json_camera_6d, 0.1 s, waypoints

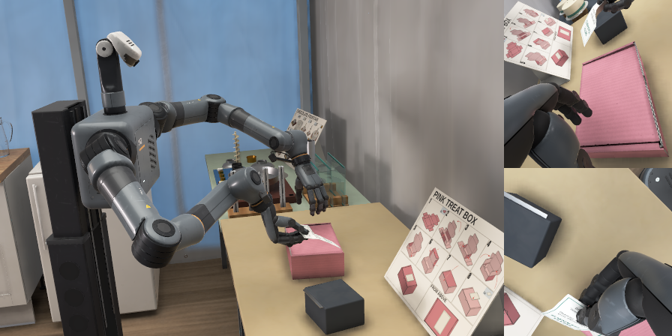R 142 185 1534, 95 22 22, -27 94 22, 0, tips 17 39 123, 24 51 125, 6 55 124, -13 48 121. L 183 124 1827, 3 93 36, -49 -30 82, 78, tips 16 1 124, 28 -94 125, 6 -94 125, -17 -94 121. Base. Camera 1562, -6 -96 -28
{"right": {"position": [0.142, 0.185, 1.534], "rotation": [0.156, 0.263, -0.952, -0.267, 0.939, 0.216], "gripper": 0.000, "thumb": [0.017, 0.039, 0.123], "index": [0.024, 0.051, 0.125], "middle": [0.006, 0.055, 0.124], "ring": [-0.013, 0.048, 0.121]}, "left": {"position": [0.183, 0.124, 1.827], "rotation": [-0.873, 0.195, -0.448, -0.487, -0.300, 0.820], "gripper": 0.078, "thumb": [0.016, 0.001, 0.124], "index": [0.028, -0.094, 0.125], "middle": [0.006, -0.094, 0.125], "ring": [-0.017, -0.094, 0.121]}, "base": [0.000, 0.000, 0.000]}

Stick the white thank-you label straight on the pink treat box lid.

{"right": {"position": [0.154, 0.139, 1.669], "rotation": [0.025, 0.280, -0.960, -0.298, 0.918, 0.260], "gripper": 0.000, "thumb": [0.018, 0.046, 0.121], "index": [0.023, 0.046, 0.123], "middle": [0.006, 0.053, 0.124], "ring": [-0.012, 0.048, 0.121]}, "left": {"position": [0.183, 0.125, 1.828], "rotation": [-0.870, 0.198, -0.451, -0.492, -0.299, 0.818], "gripper": 0.078, "thumb": [0.017, 0.002, 0.124], "index": [0.028, -0.094, 0.125], "middle": [0.006, -0.094, 0.125], "ring": [-0.017, -0.094, 0.121]}, "base": [0.000, 0.000, 0.000]}
